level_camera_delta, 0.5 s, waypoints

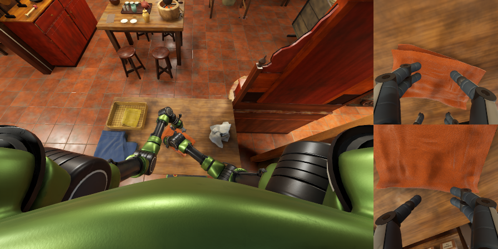R -111 934 238, 3 100 -1, 92 -3 -39, 56, tips 0 -37 146, 12 36 146, -12 36 146. L -66 934 370, 2 100 0, 92 -2 -38, 56, tips 0 37 145, 12 -36 147, -12 -36 147. Base. Head 0 66. Camera 1810, 0 91 41, 100 0 0

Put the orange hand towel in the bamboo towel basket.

R492512512501520504500t500500500i500500500m500501500 L518512496500521502499t500500500i500500500m500499500 B500499500 E501500
